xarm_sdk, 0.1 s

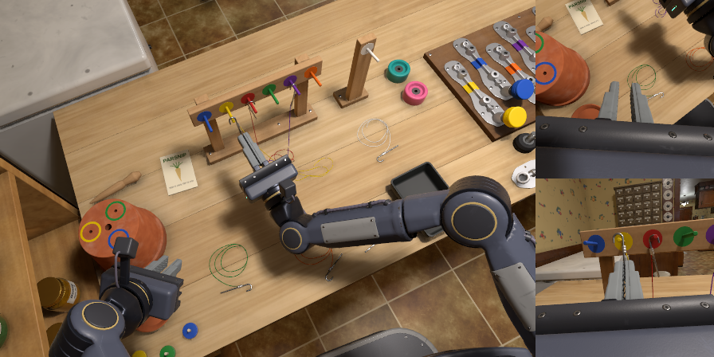R 688 160 169, 96 18 21, 19 -98 0, 2. L 479 363 205, 48 -32 -82, -56 -83 0, 15. Camera 276 212 879, 40 -9 -91, -33 -94 -6
right.set_servo_cartesian([687.5, 160.4, 169.0, -1.3, -77.9, -167.9])
right.set_gripper_position(12)
left.set_servo_cartesian([478.9, 363.1, 205.2, -179.8, -35.2, -34.5])
left.set_gripper_position(113)

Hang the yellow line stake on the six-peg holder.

right.set_servo_cartesian([701.8, 161.0, 167.4, -1.2, -77.8, -168.0])
right.set_gripper_position(0)
left.set_servo_cartesian([478.9, 363.2, 205.1, -179.8, -35.2, -34.5])
